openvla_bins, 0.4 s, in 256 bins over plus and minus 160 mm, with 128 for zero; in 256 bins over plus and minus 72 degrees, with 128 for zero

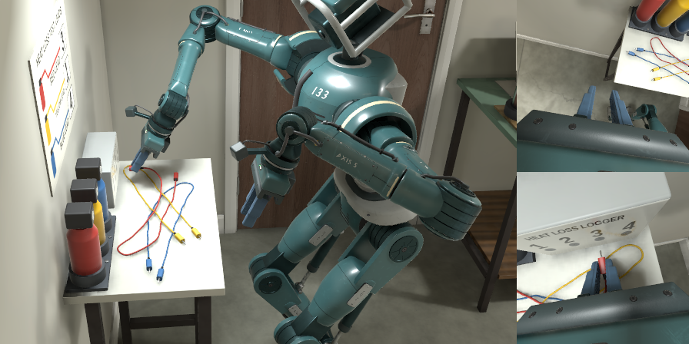R -333 -18 1714, -54 74 40, -13 -54 83, 12. L -19 82 1212, -42 79 44, -11 -53 84, 27. Base. Camera 966, 3 -84 -53

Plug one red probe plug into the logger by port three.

115 127 128 128 128 128 0 128 128 128 128 128 128 63 128 128 128
